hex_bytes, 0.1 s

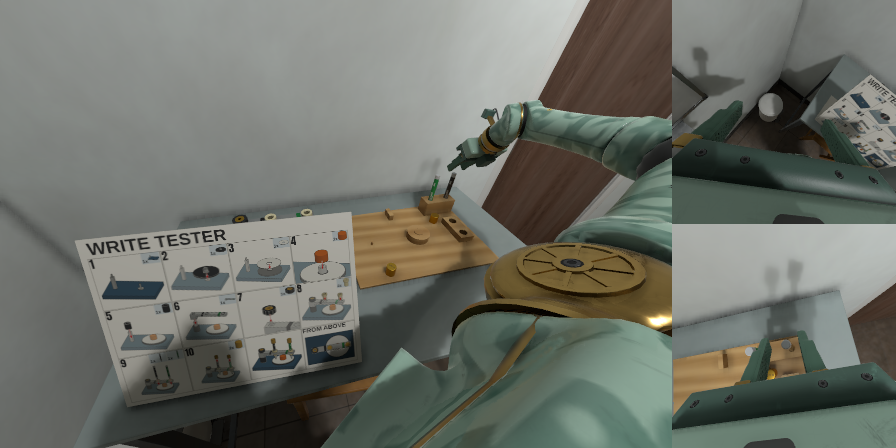R 385 321 654, -14 81 57, 97 1 23, 38. L -464 91 -158, -39 73 56, 78 -5 62, 110. Base. Head -43 41. Camera 500, 0 65 76, 100 0 0

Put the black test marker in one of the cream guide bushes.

7C6804863800800800A7E800800800800800800000800800800800800
